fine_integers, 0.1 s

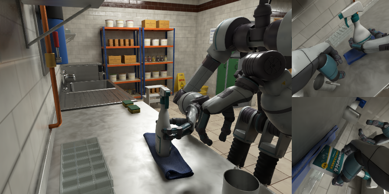R 607 65 114, 97 -23 -10, 23 97 0, 96, tips 21 -2 153, 30 117 155, 5 111 155. L 524 255 148, 0 0 -100, -98 22 0, 32, tips 21 -32 153, 29 -84 154, 6 -85 155. Camera 924 668 425, -36 -90 -26, -93 38 -2
60717,6476,11377,1948,16601,-1768,9568,2088,-218,15304,3035,11665,15485,528,11116,15462,52405,25495,14756,-19675,24491,-36,3205,2139,-3189,15304,2939,-8405,15436,590,-8465,15454

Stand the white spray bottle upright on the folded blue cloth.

60710,6481,11484,1935,16604,-1815,9697,2089,-314,15354,3035,11861,15485,531,11312,15462,52406,25501,14830,-19671,24485,-45,3207,2135,-3203,15304,2970,-8401,15455,571,-8420,15452
